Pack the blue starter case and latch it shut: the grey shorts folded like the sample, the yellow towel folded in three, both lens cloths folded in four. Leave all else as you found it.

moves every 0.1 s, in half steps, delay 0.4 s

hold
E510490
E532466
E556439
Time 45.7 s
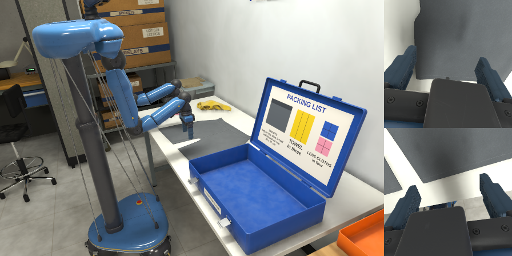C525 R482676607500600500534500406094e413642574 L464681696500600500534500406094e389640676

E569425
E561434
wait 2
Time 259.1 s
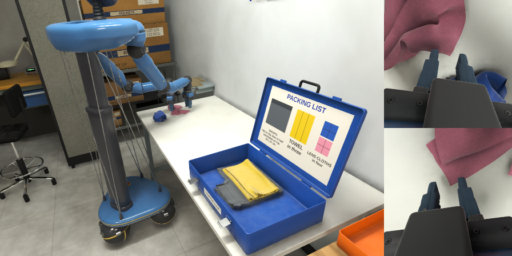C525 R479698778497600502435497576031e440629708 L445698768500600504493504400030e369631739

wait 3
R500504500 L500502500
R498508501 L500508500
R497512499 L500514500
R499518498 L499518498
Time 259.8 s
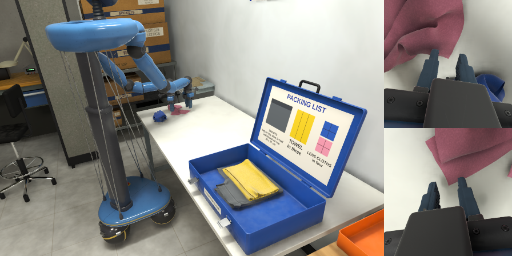C525 R480698779497600502433497574031e440628710 L446698767500600504493504400030e370631739

R500524500 L497524499500498500500
R498526501 L498526501
R497526499 L500524500
R497522499502500499500 L500522500
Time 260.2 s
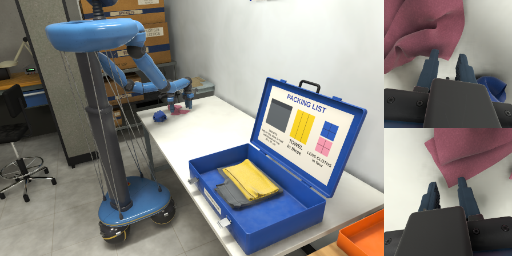C525 R479701779497600502433497574031e441627710 L446701767500600504493504400030e371630739

R497514499 L497516499
R499508498 L499508498
R500504500 L499504498
hold
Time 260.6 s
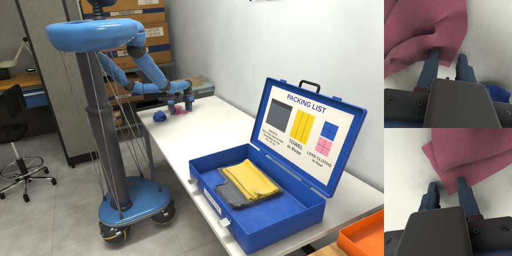C525 R479707779498600503433496574031e441627711 L446707767500600503494503400030e372630740

L499504498498500501500
R500504500500500500494 L499504498498500501496
hold
hold
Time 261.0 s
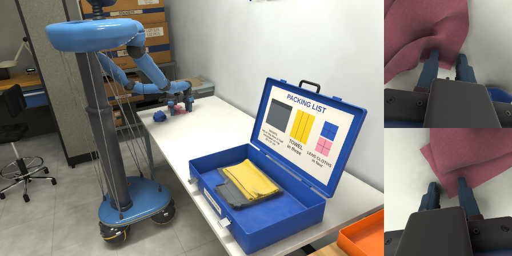C525 R479707779498600503433497574031e441626711 L445708767501600504494504400029e372629740

hold
L500504500500500500497
L500504500500500500490
R500504500500500500495 L498504501498500501497
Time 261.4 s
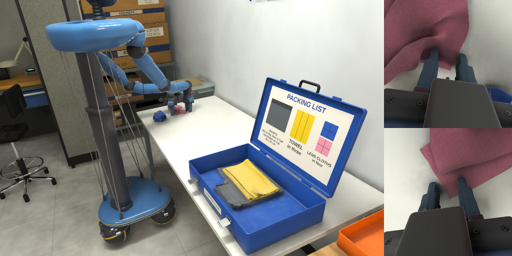C525 R479707779498600503433497574026e441626712 L445708767500600503494503400025e372629740

R498504501
R497504502501500502495 L498504504500500500497
R495504503 L499504506503500501500
R495504503501500502495 L500504507503500501496
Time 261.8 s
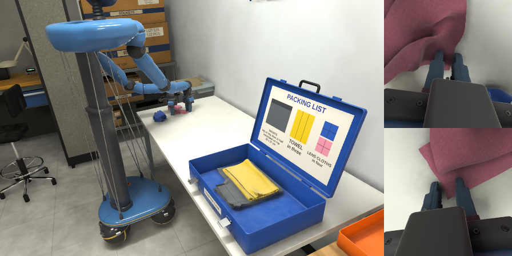C525 R479707779498600503433497574020e441626712 L446708767500600503494503400016e372629740

R495504503 L500504507503500501496
R495504503501498502497 L498504508
R495504503502498503500 L500504507504500499500
R495504503503500505495 L498504508506500498497
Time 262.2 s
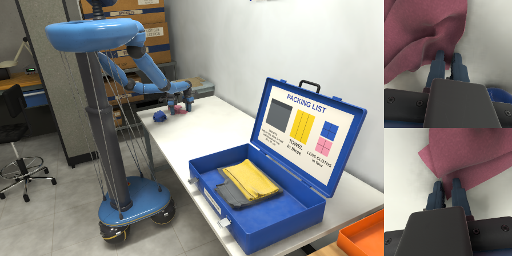C525 R478707780497600504433495574011e441626712 L446708768500600505494505400014e373629740

R496504505506502505500 L500504507507500500500
R497504502506500505500 L499504506508500502497
R497504502507500507500 L500504507510500500500
R497504502505500507500 L498504504509500499500
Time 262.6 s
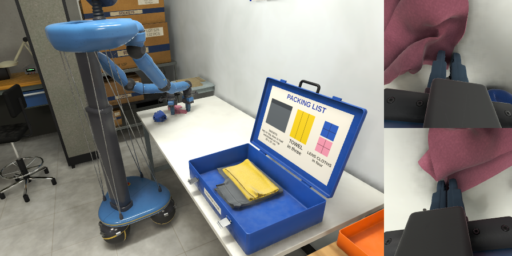C525 R478707781496600506432493573002e441626712 L446707769501600507494507400007e372629740

R497506502502500503500
hold
hold
R497504502501500502500 L497502502497500502500
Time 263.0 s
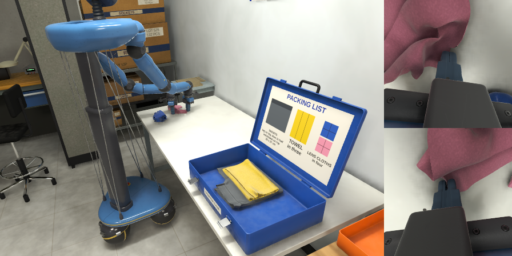C525 R477707781491599510433486573002e442627710 L446707770501599514494514401000e371630738

R497500502 L497500502494502502508
R497496502 L499494503487504502500
R498488501 L501486504482504502514
R500482500495500496500 L502480506484504501500
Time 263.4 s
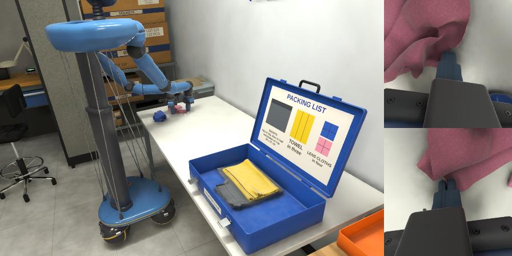C525 R477707781491599511433486573002e442627710 L446707770501599514494514401000e371630739

R502482499492502491500 L501480509487504502507
R503484501489502491500 L501482512
R506488501488500489500 L499484513498500501503
R504490502490500492500 L501490512
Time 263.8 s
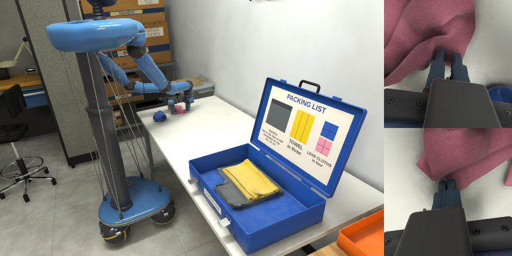C525 R477705782491599510433487573002e441628710 L446705772500600503491503400014e373628742

R500494500494500495500 L502494506
L501496502
hold
hold
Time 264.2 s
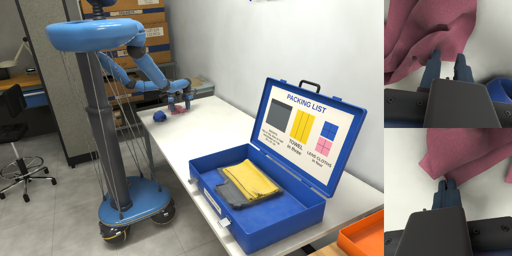C525 R478703782498600503433497574002e440626712 L446702774499600500490500400024e374627744

hold
L500504500
L499508498
L499514496
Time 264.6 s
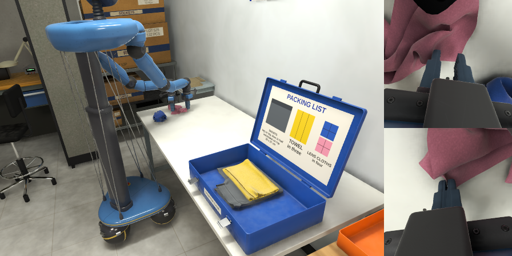C525 R478702782500600501433499574002e440626713 L446701774499600500490500400024e374627744

L499518496502500499497
L499520496
L499522496
L501516497
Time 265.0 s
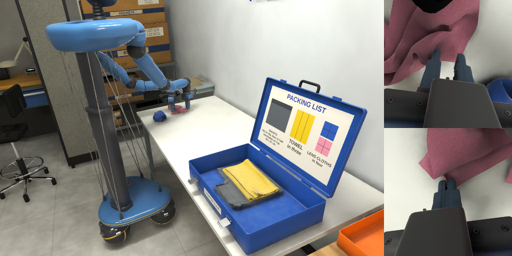C525 R478702782500600501433499574002e440626713 L446703774499600500490500400024e374627744

L501508497
L499506498
hold
hold
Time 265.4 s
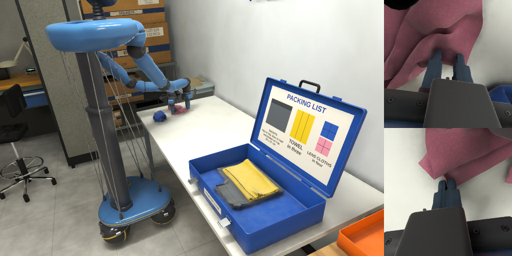C525 R478702782500600501433499574002e440626713 L446707773500600500490500400021e375626744

L499504498498500501497
hold
hold
hold
hold
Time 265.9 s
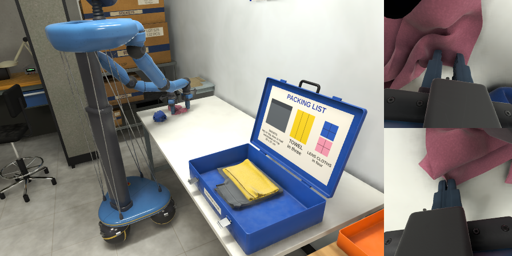C525 R478702782500600501433499574002e440626713 L446707773500600501490501400021e375626744

hold
hold
hold
hold
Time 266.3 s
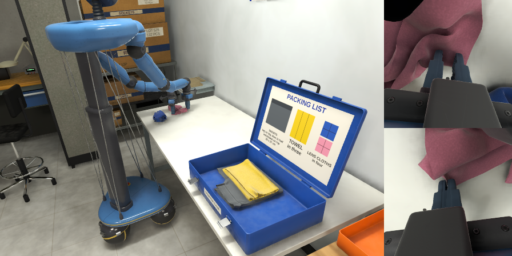C525 R478702782500600501433499574002e440626713 L446707773500600501490501400018e375626744

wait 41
L497506499500500500496
hold
L497504502498500501496
L498504504
R501500502 L498506504498500501496
L496504505
L496504505500500500497
L499506506
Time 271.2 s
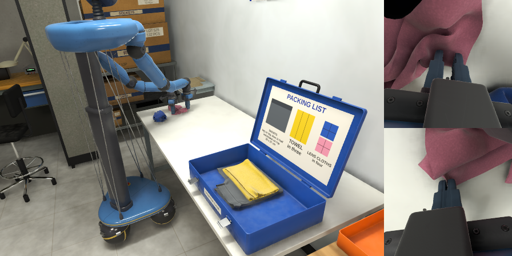C525 R478702782500600501433499574002e440626713 L446707773500600501490501400014e375626744

L498504504498500501497
L498504504
hold
hold
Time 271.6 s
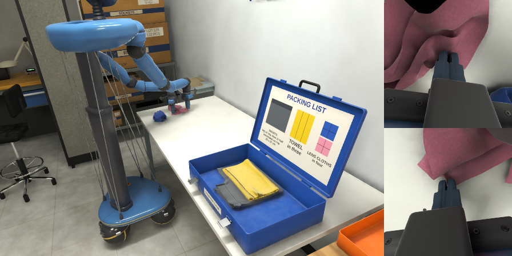C525 R478702782500600501433499574002e440626713 L446707774501600501490501400004e375626745

L498504501
hold
hold
hold
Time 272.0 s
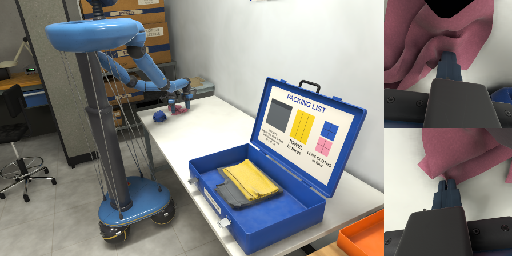C525 R478702782500600501433499574002e440626713 L447707775500600500490500400000e376625745

L498502501501502502500
L498496501501508502509
L498490501500512500500
L499484498500514500520
L499486491501510502500
L498490482501504502529
L498494475
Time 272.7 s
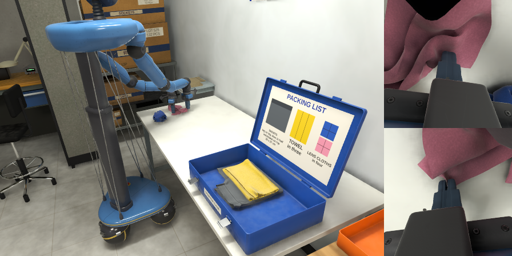C525 R478702782499600501433499574002e440626713 L446707775500600501486500401000e376625745

L498498472500500500507
L497498478
L497500485
L500500493
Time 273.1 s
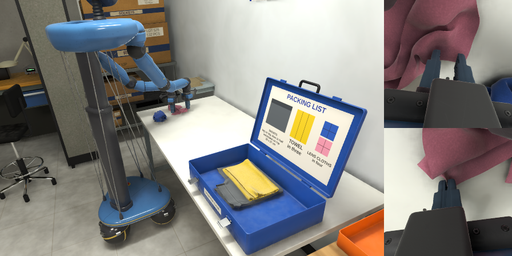C525 R478702782500600501433499574002e440626713 L446704772500600501480501402029e374627743

hold
hold
hold
L500502500
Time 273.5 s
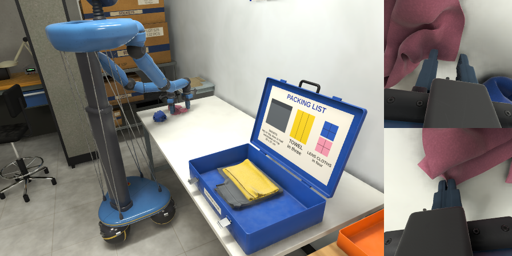C525 R478702782500600501433499574002e440626713 L446704768499600501480501402032e373629741

L502504499
L502508499
L502512496
L502516496
L502514496499502498500
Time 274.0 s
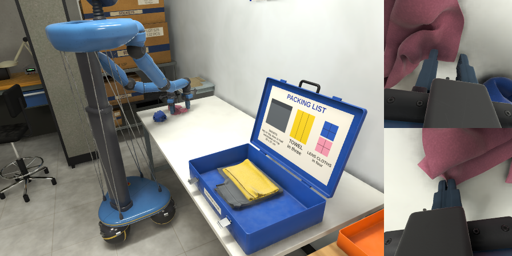C525 R478702782500600501433499574002e440626713 L446704768499600501480501402032e373629741

L501510497
L501508497
hold
L499508498498500501496
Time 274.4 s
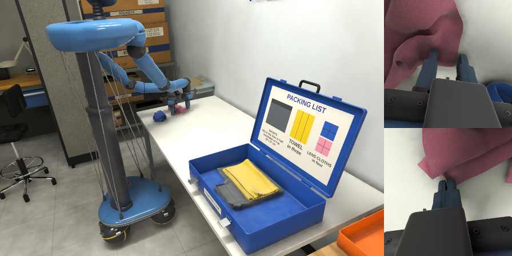C525 R478702782500600501433499574002e440626713 L447707768500600501480501402032e374628741

hold
L499508498498500501496
L500508500
L498508501499500498496
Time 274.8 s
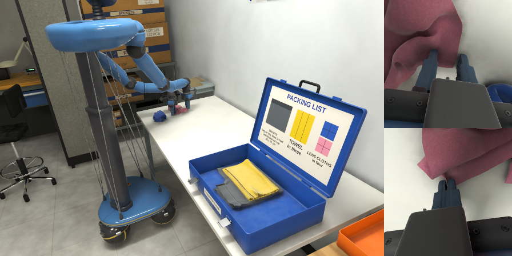C525 R478702782500600501433499574002e440626713 L447707768500600501480501402032e375627741

L499508503
L498508504498500501496
L499508506
L499508506498500501496
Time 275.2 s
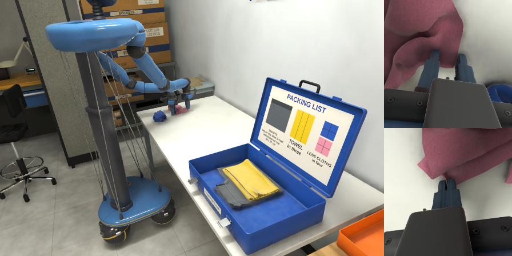C525 R478702782500600501433499574002e440626713 L447707768500600501480501402024e375627741

L499508506
L498508504
hold
hold
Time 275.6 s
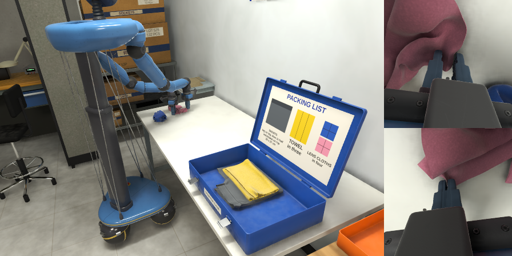C525 R478702782500600501433499574002e440626713 L448707769500600501480501402016e375627742

L496508501500500500496
hold
hold
hold
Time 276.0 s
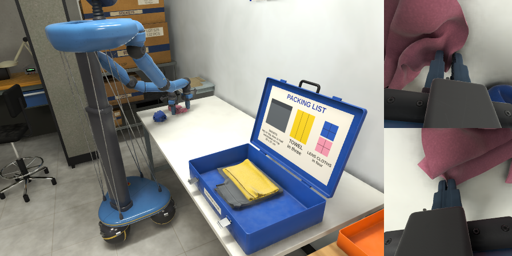C525 R478702782500600501433499574002e440626713 L448707769500600501480501402016e376626743

L496508501498500501497
L497508502
L497508502498500501497
L498508504
L498508504
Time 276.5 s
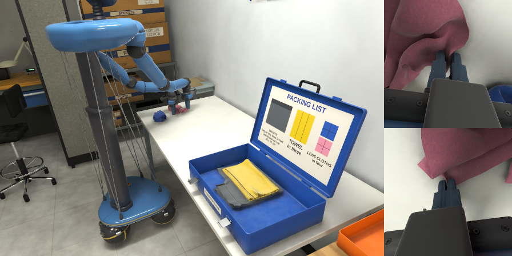C525 R478702782500600501433499574002e440626713 L448707770500600501480501402007e376626743

L498508504
L498508504500500500497
L498508504
hold
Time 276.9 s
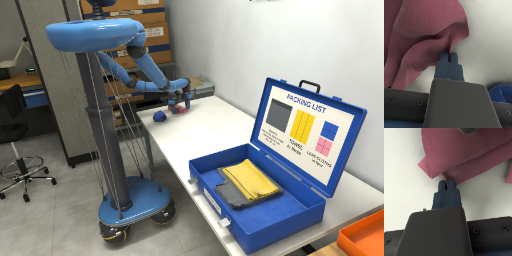C525 R478702782500600501433499574002e440626713 L448707770500600500480500402002e376625743

L498508501500500500505
hold
hold
hold
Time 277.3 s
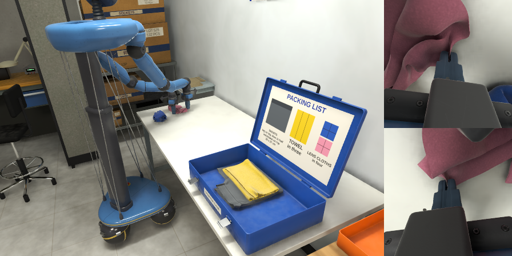C525 R478702782500600501433499574002e440626713 L448707771500600500480500402002e377625743

hold
hold
hold
R500496500 L497504499
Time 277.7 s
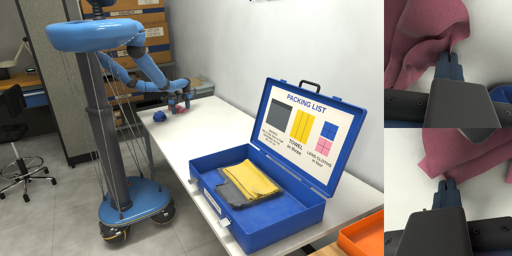C525 R478702782500600501433499574002e440626713 L448707771500600501480501402002e376625743

R500486500e501486502 L497492499e500488500
R500470500e501466502 L497474499e501468502
R500454500e501456502 L500456500e501456502
R499446498e500456500 L499446498e497458499
R499446498e500458500 L499444498e497460499
R499452498e500458500 L499452498e500460500
R500458500e501458502 L498460501e501458502
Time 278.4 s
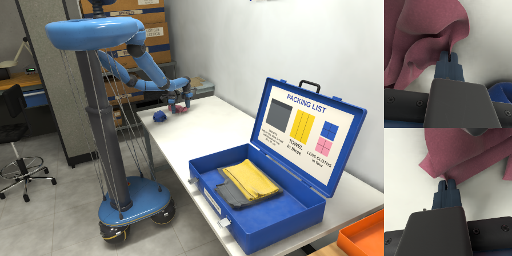C525 R478697782499600501433499574002e440620713 L448704771500600500480500402002e376620743

R500462500e501458502 L500462500e501458502
R500468500e502456503 L500466500e504456502
R499480498e502464503 L500480500e507462503
Re502484503 Le504484502
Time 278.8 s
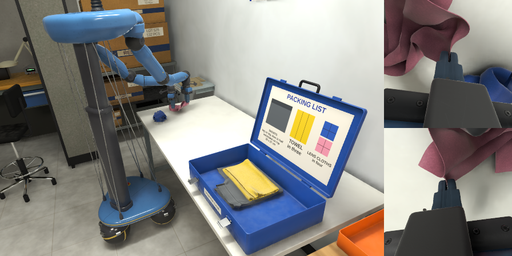C525 R478687782500600501433499574002e440613712 L448693771500600500480501402002e376613743

hold
hold
R501498502 L500498500
hold
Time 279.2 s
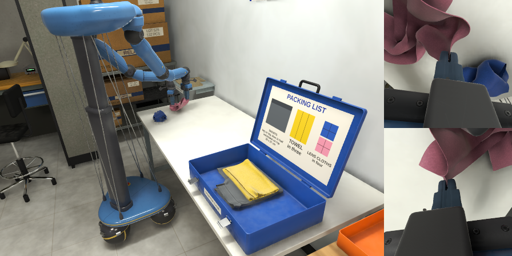C525 R478680782499600501433499574002e440604713 L448687771500600500480500402002e376603743

hold
hold
R500494500500502500500 L498492501502498499500
R498488501503506501500 L497486502503494498500
